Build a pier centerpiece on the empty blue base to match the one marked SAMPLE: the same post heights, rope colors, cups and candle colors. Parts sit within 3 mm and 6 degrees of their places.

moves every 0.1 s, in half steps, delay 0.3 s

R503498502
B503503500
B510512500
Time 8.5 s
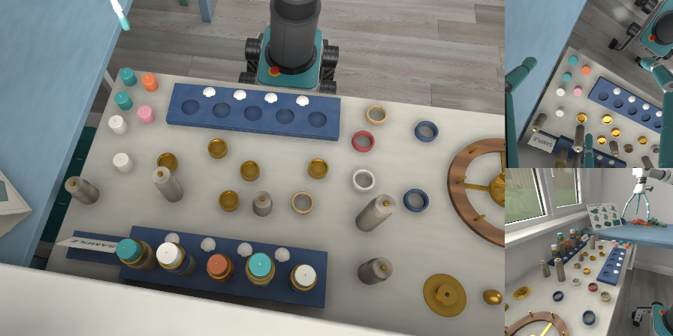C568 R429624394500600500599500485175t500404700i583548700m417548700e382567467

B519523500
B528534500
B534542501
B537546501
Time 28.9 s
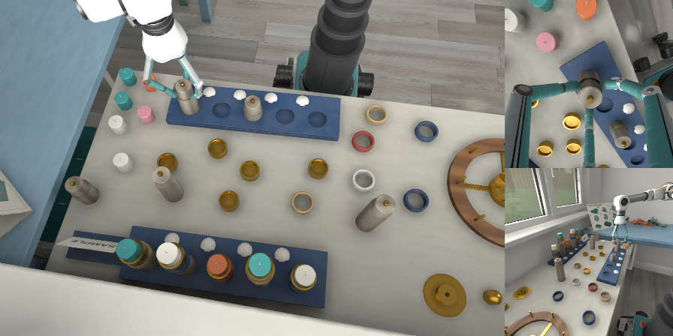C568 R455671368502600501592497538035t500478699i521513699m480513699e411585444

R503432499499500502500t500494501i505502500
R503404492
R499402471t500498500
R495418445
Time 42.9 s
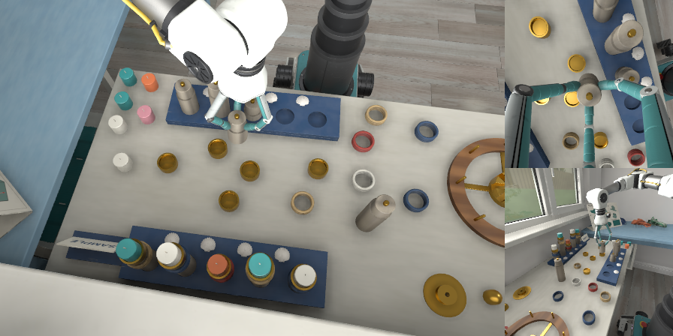C568 R489662343488599506586507551030t500479698i519511699m482511699e428565386

R641500547501512498500
R635508546501510498500
R608526538501510498500
R577540528e563516450
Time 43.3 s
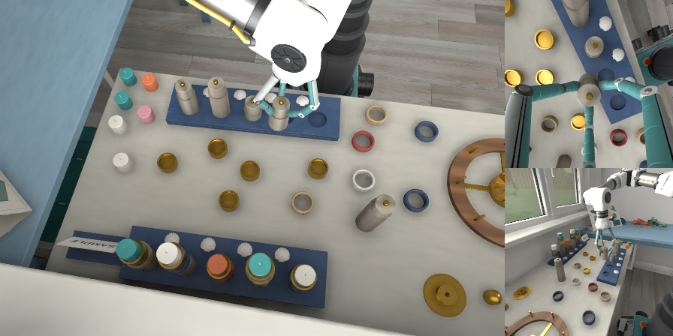C568 R512661351488599507589507545030t500479698i519511699m482511699e441561372

R542542515e536520470
R519532507
R508518503498502499500
hold
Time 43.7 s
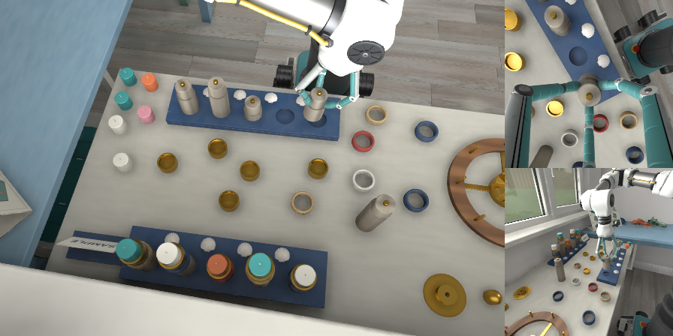C568 R531665357489599508591507540030t500479698i519511699m482511699e457562359

Rt500522493m529479487
hold
hold
hold
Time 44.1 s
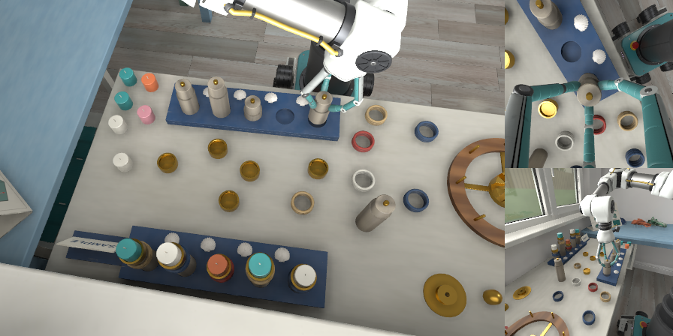C568 R533669358489599508592507539030t500479698i519511699m482511699e459564357

hold
R502500501
hold
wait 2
R501498503
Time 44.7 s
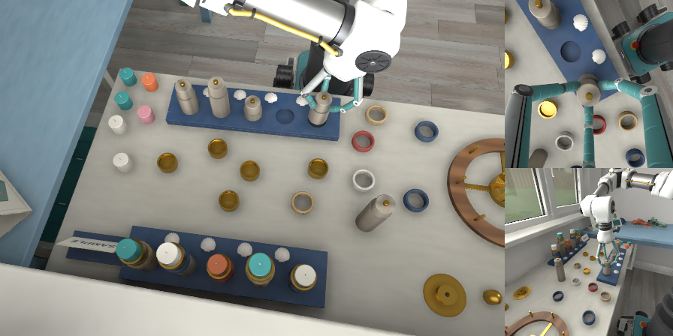C568 R533669358489599508592507539030t500478698i519511699m481511699e459564357

R501502503499500497500
R499506502499500494500
R499510502499500494500
R500510500
R502512501
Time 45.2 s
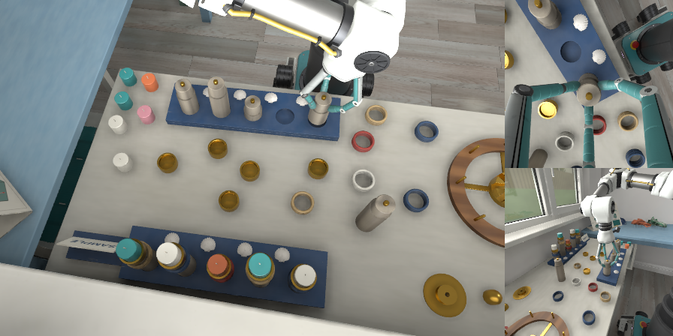C568 R533670358490599508592506539030t500478698i519511699m481511699e459564357

R503512502
R503512502i471479487
R502512501
R502512501
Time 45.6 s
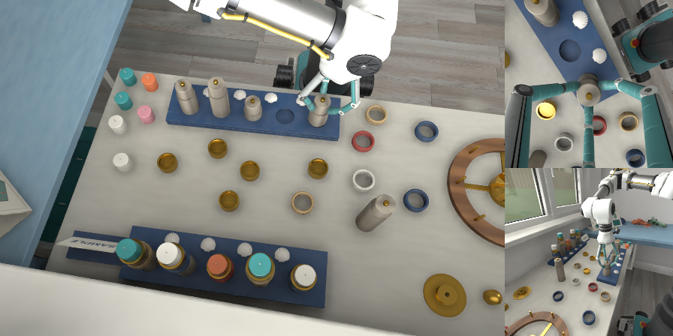C568 R533672358492599508592504539030t500478698i519511699m481511699e457566358

R502512501
hold
hold
R502498501
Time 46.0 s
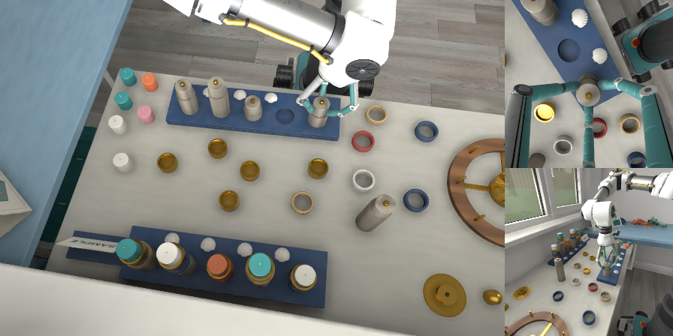C568 R533674358492599508592505539030t500478698i519510699m482510699e457567357

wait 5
R503498502500498500500t500515495i481487492m519486492
Rt500504499i495497499m505497499
Rt500499500i501500500m499500500
R502498501500502500500t500499500i501501500m499501500
Rt500499500i501501500m499501500
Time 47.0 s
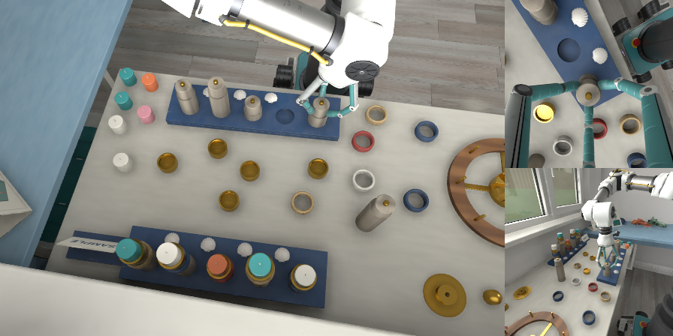C568 R533675358492599508592504539031t500477698i519510699m481510699e457568357

R502496501t500498500i502501500m498501500
R502484501t500493500i507504500m493504500
R503468499t500493500m493504500
R504436493498500499500t500496501i504503500
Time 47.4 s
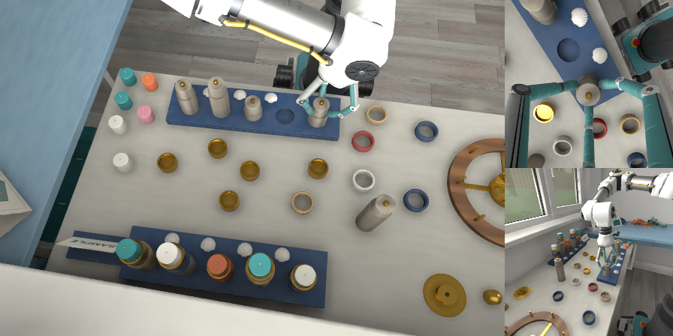C568 R533674358492599508592504538036t500475699i521512699m480512699e457568357

R509410482497500498500
R517398459495500497500
R527404432
R536424402498500496500
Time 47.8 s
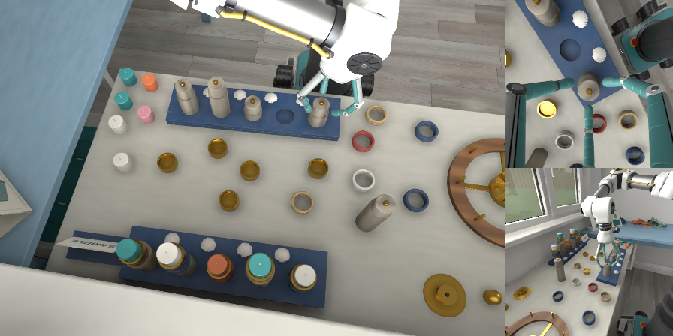C568 R533669357493599507592504538051t500468699i528516699m472516700e457566358

R544446383498500496500e536488480
R548462374496500495500e545496474
R549470368e553500470
R549472368493500496500e559506467
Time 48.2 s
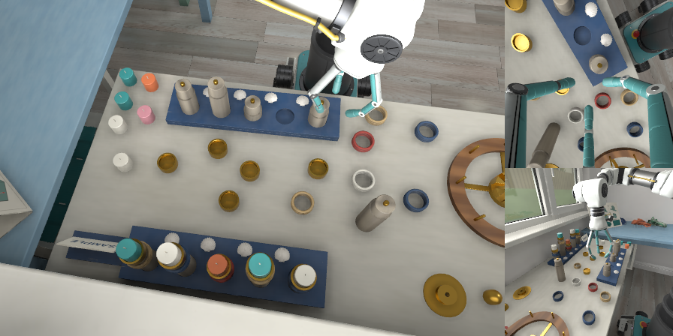C568 R537654345495600505592503538051t500468700i528516699m472516700e457559360

R549476368493500496500e562510466
R550476366493500496500
R548480369493500496500
R545496382493500496500
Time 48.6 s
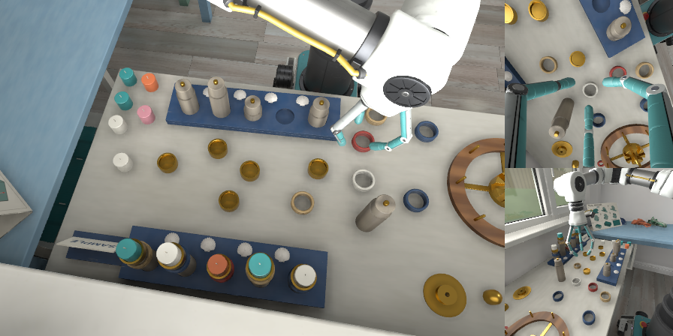C568 R545649324497600504592501538051t500468700i528516699m472516700e466559355

R538514401
R526526433495500497500
R514532464
R506524487
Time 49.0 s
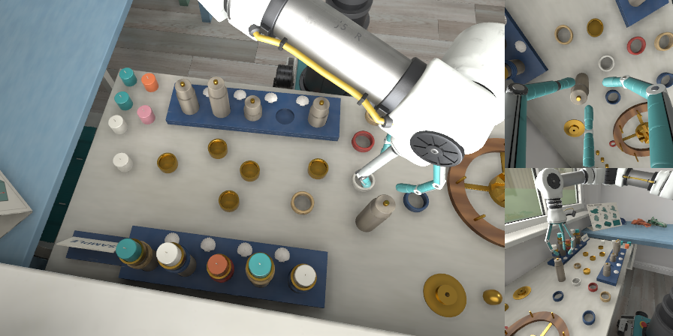C568 R553647303499600502592500538051t500468700i528516699m472516700e478561349

hold
hold
hold
hold
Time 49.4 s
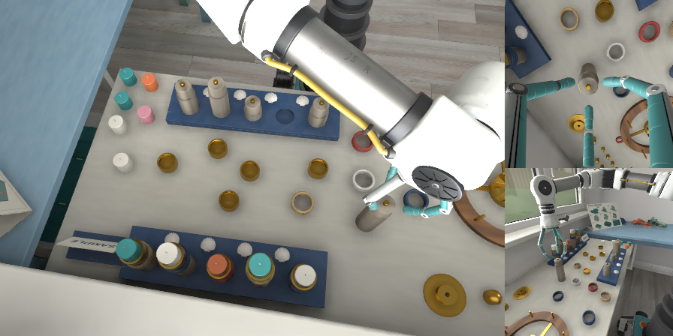C568 R555652296500600500592500538051t500468700i528516699m472516700e483565346

R502528501
R502554501t500503500i498499500m502499500
R502566501t500505500i496498500m504498500
R502554501t500503499i496498499m504498499
R501534503t500511497i486492496m514492496
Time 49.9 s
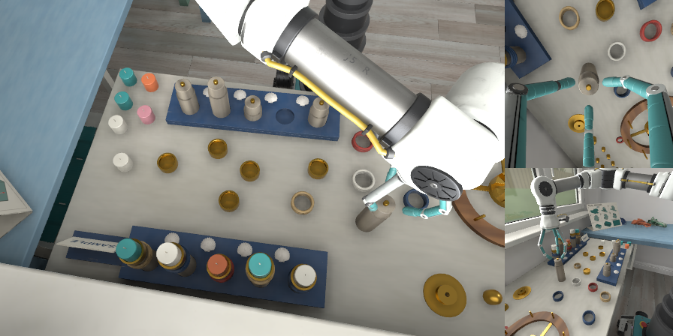C568 R555653296500600500592500538051t500468700i528516699m472516700e483566346

R502514504499498502500t500505500i497498500m503498500
Ri503502501m497501501
R503502502500500500500t500504499i492496498m508495498
Rt500514495i479488493m521488493
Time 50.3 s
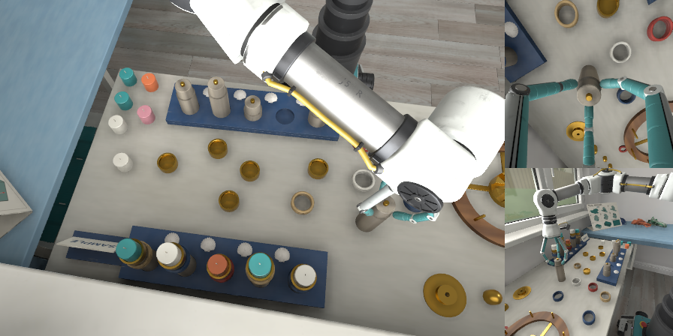C568 R555663296500600500592500538036t500475698i521512698m479512698e483571345

R502494501t500523492i469482488m531482488
R502482501i471484489
R501464503
R496438514
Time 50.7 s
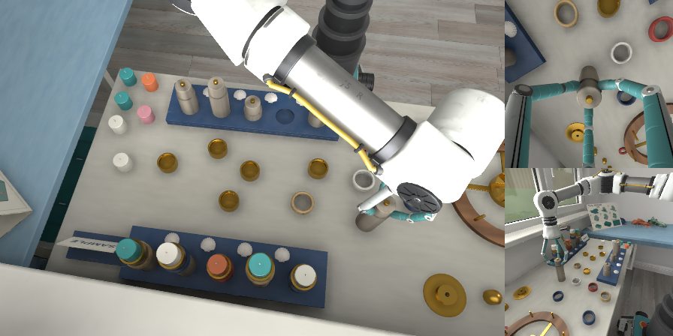C568 R555664296500600500592500539032t500478698i519511698m480511698e483571345

R487420527
R467426555
R450448582
R434470607e405462548
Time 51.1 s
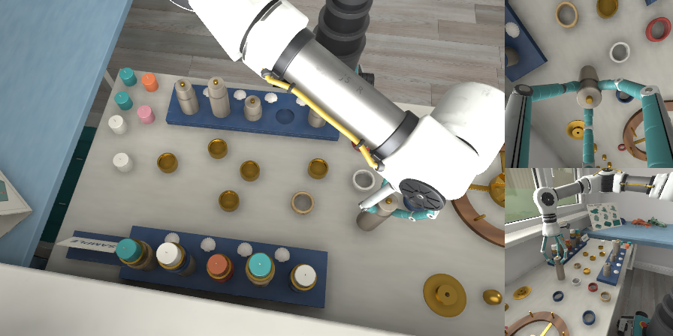C568 R555659296500600500592500538030t500479698i519510698m480511698e483569346

R426482619e398468556
R423488628e396476562
R421490630
R421492630
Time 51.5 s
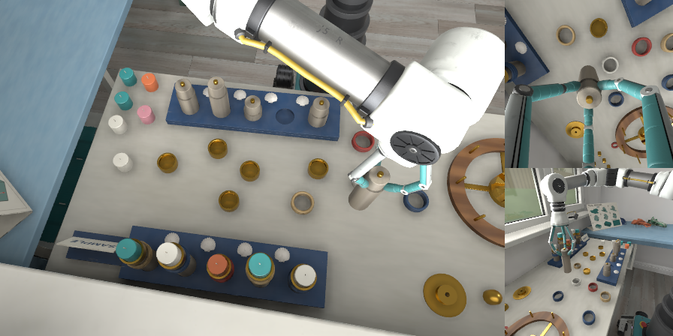C568 R548650307501600499592500538030t500479698i519510698m480511698e471562351

R421492630
R421492630
R421490630
R424494627
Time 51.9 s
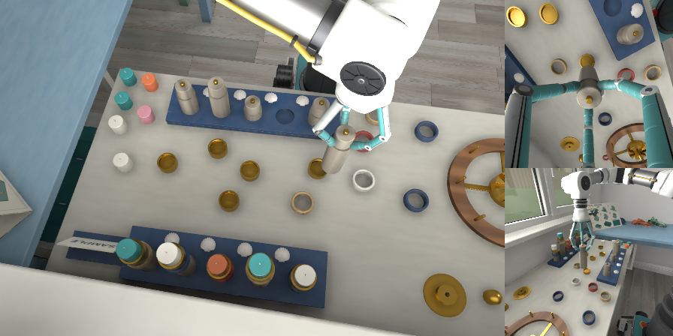C568 R535648327501600499592500538030t500479698i519510698m480511698e454558362

R429500618e419512593
R446522591e440516571
R465540563
R484544532
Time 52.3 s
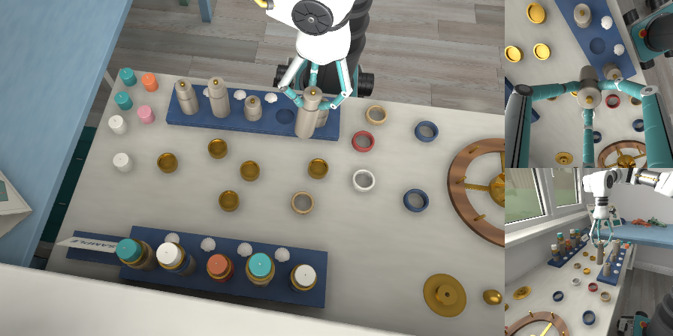C568 R522647348501600499592500538030t500479698i519510698m480511698e438558376

R495536516
R500520507
R502508504
hold
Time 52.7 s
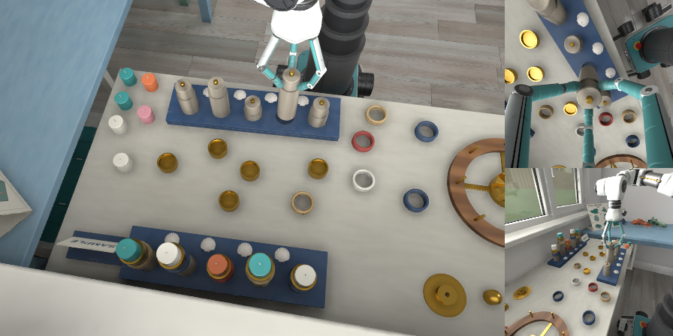C568 R514652360501600500592499538030t500479698i519510698m480511698e431561384

hold
hold
R502500501t500521493i471484488m530482487
R500504500501500498500
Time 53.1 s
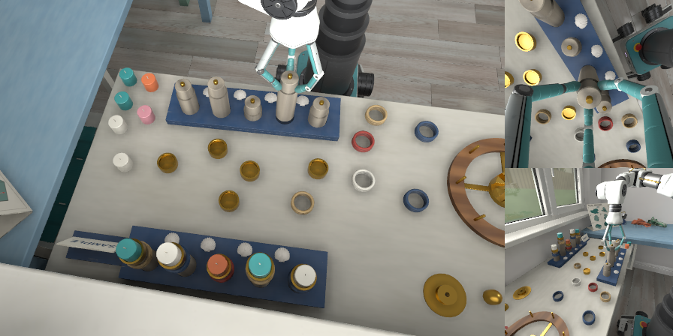C568 R514655361500600500592500538030t500479698i519510698m480511698e431562384

R500508500502500497500
R500510500
R502510501
R502510501
R502510501
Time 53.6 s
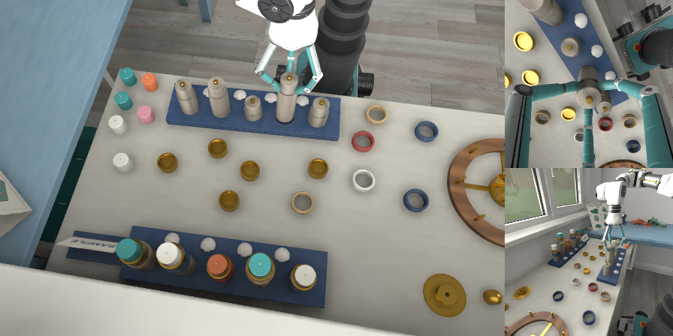C568 R513656361501600501592498538030t500479698i519510698m480510698e430563384

R502512501
R503512502
R503512502
R503508502
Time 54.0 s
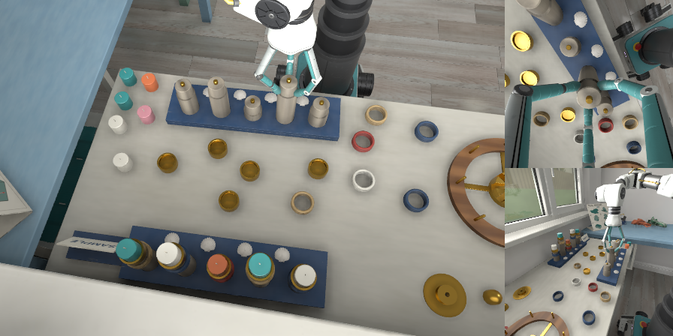C568 R513658361502600501592498538030t500479698i519510698m480510698e430564384

hold
R502500501
hold
hold
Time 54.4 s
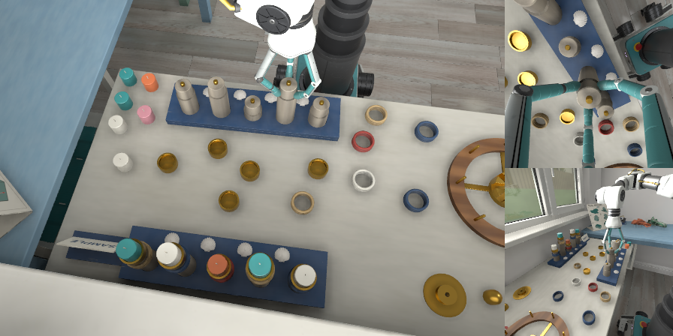C568 R513661361502600501592498538030t500479698i519510698m480510698e430566384

Rt500510497i485491495m515491495
R502500501500498500500t500499500i500500501m500500501
Ri501500500m499500500
R502500501500500500500t500499500i501501500m499501500
Rt500498500i501501499m499501499
R503494502t500497500i502501500m498501500
R503484502t500493500i506504500m495503500
